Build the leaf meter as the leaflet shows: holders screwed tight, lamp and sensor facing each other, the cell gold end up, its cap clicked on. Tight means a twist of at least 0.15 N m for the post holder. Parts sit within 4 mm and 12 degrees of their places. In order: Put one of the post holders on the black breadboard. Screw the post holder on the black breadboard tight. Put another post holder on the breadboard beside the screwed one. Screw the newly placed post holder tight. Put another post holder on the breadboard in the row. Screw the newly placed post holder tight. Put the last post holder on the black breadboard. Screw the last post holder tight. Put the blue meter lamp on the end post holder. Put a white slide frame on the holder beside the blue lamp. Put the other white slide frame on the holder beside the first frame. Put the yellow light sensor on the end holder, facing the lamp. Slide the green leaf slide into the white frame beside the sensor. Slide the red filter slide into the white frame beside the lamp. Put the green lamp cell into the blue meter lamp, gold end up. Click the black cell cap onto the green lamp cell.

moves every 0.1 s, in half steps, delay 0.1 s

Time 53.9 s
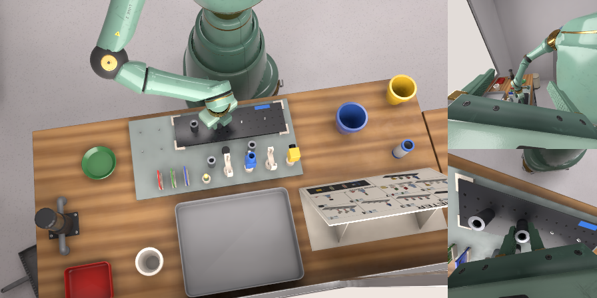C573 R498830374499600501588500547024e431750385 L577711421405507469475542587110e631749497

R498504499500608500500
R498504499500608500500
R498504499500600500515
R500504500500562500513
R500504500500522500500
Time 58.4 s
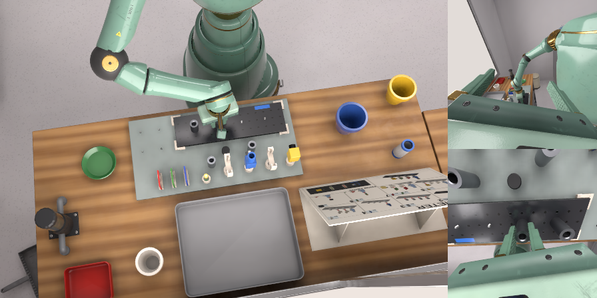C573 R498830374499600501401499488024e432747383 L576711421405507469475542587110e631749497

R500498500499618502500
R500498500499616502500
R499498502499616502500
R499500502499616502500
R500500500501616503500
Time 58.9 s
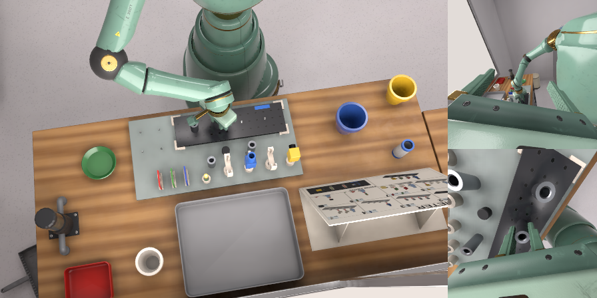C573 R498830374500600501446499584024e431748384 L577711421405507469475542587110e631749497

R500500500501616503500
R500500500501616503500
R500500500501616503500
R500500500502616501500
R500500500500618500500
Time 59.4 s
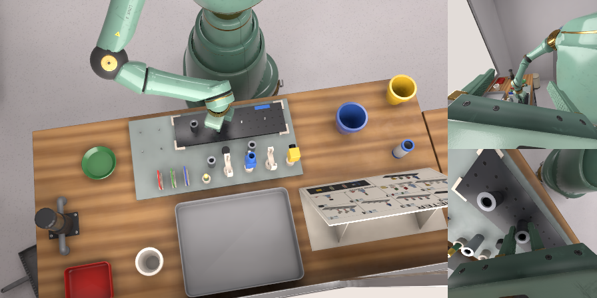C573 R498830374499600501551500586024e431749385 L576711421405507469475542587110e631749497

R500500500499618502500
R500500500500616500500
R500500500500616500500
R500500500499616502500
R500500500500608500514
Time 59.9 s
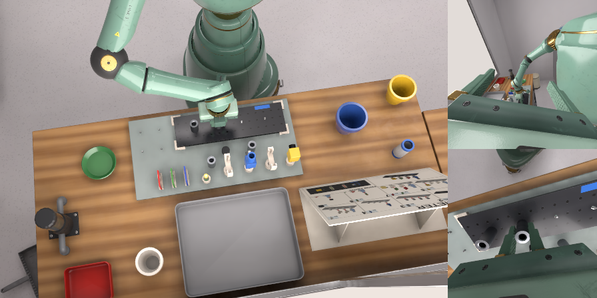C573 R498830374499600501600501491024e431751386 L577711421405507469475542587110e631749497

R500500500500566500512
R500500500499522502500
R499498502
R497498501500492500500
R497500501500450500500
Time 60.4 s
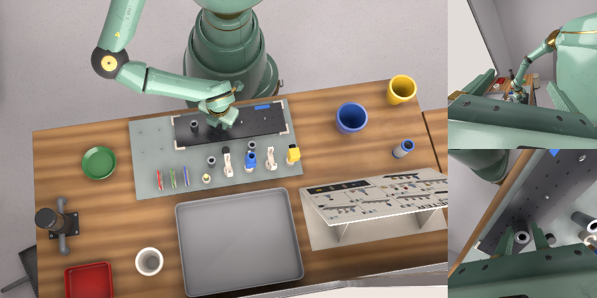C573 R498830374499600500588501452036e431751386 L577711421405507469475542587110e631749497

R500500500502406501500e503490493
R500498500502388501500
R500498500501384498500
R499500502501382498500
R499500502500384500500
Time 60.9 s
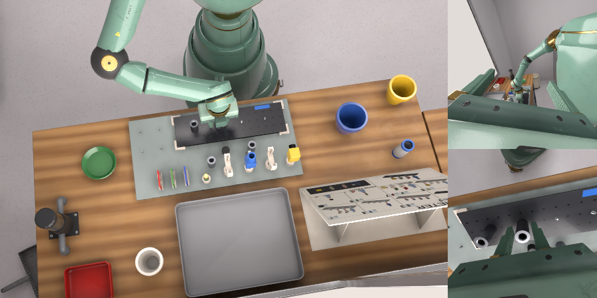C573 R498830374499600501591500541036e431749385 L577711421405507469475542587110e631749497

R502500501500384500500
R502498501500384500500
R499498502500384500500
R497500501500384500500
R500500500500384500500
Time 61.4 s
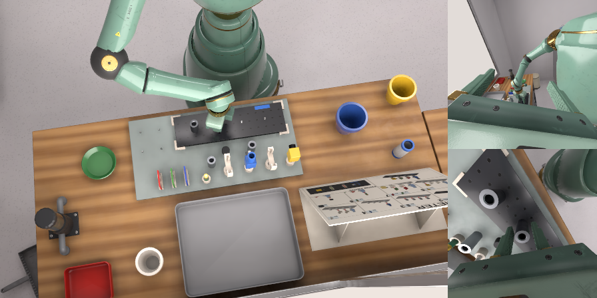C573 R498830374499600501503499600036e432749384 L577711421405507469475542587110e631749497

R500498500500384500500
R500498500500384500500
R500500500500384500500
R499500502502384501500
R499500502500384500500
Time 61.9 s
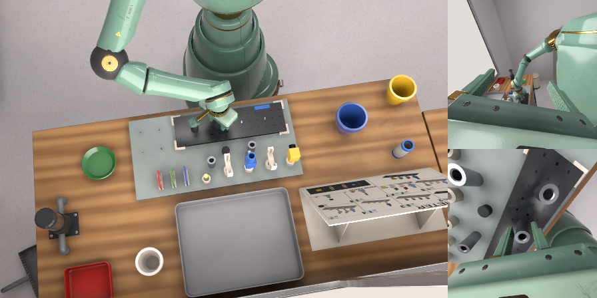C573 R498830374499600501411499546036e432748384 L577711421405507469475542587110e631749497

R500498500501384498500
R500498500501382498500
R500500500500384500500
R499500502500384500500
R500498500501384498500e503490495
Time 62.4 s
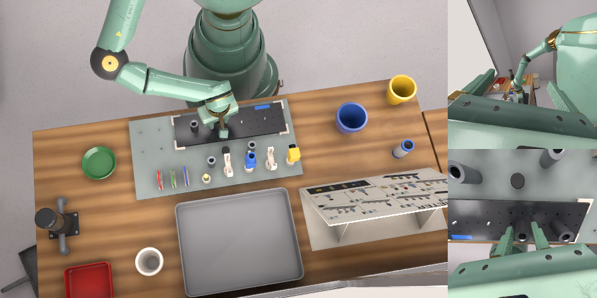C573 R498830374499600501420499440036e432747383 L576711421405507469475542587110e631749497

R500498500501392498500
R500500500500432500500
hold
hold
hold
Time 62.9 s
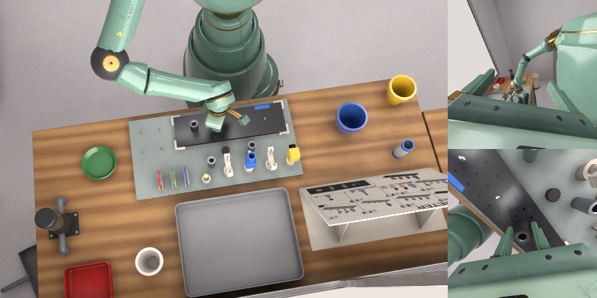C573 R498830374499600501471500404036e433746382 L577711421405507469475542587110e631749498

R499498502500500500464
hold
hold
hold
R500500500500528500500
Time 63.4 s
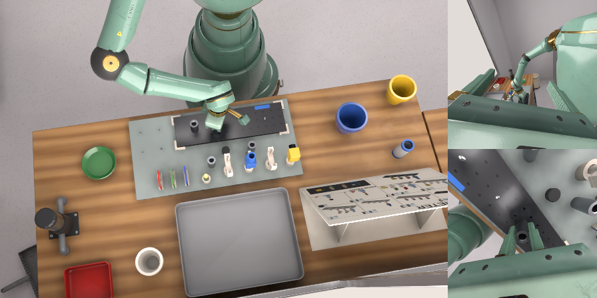C573 R498830374499600501471500404024e433746382 L577711421405507469475542587110e631749497

R500500500500574500500
R500500500500606500500
R500500500500616500500
R499500502499616502500
R499500502499616502500
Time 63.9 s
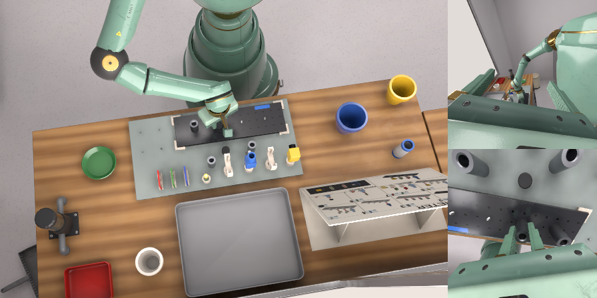C573 R498830374499600501406500466024e432747383 L577711421405507469475542587110e631749498

R499500502499616502500
R500500500499616502500
R500500500499616502500
R500500500499616502500
R500500500499616502500
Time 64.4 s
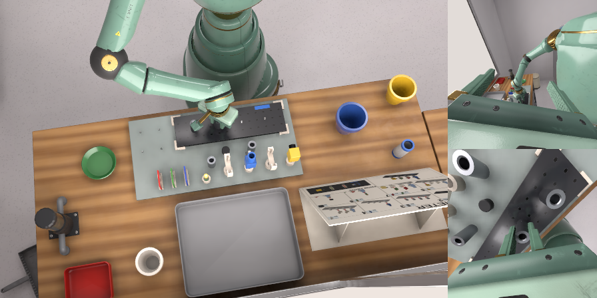C573 R498830374500600501428499570024e432748384 L576711421405507469475542587110e631749497

R499500502501618503500
R499500502501616503500
R500500500501616503500
R500500500501616503500
R500500500500618500500
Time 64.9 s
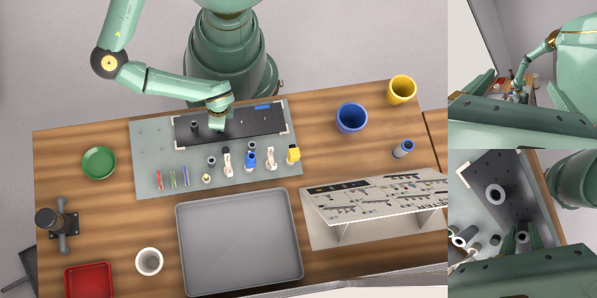C573 R498830374499600501531500595024e432749385 L576711421405507469475542587110e631749497

R500500500500616500500
R500500500500616500500e501500498
R500500500500616500500
R500500500500618500500
R500500500499618502500
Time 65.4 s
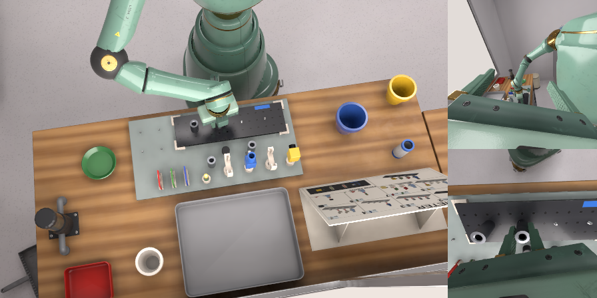C573 R498830374499600501599501513024e431750385 L577711421405507469475542587110e631749497

R500500500499616502500
R498500499500590500514
R498500499500542500513
hold
hold
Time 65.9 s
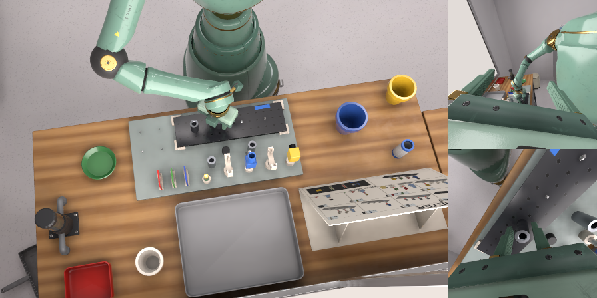C573 R498830374499600501587501452037e431751386 L577711421405507469475542587110e631749497

R499500502500472500500
R501500503500426500500
R500498500500394500500
R500498500500384500500
R499500502500384500500
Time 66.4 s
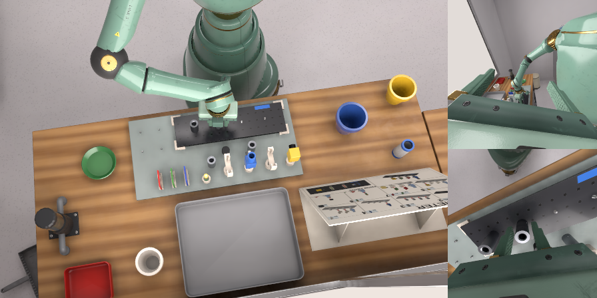C573 R498830374499600501598501520037e431750386 L577711421405507469475542587110e631749497

R499500502500384500500
R500500500500384500500
R500500500500384500500
R500498500500384500500
R500498500500382500500
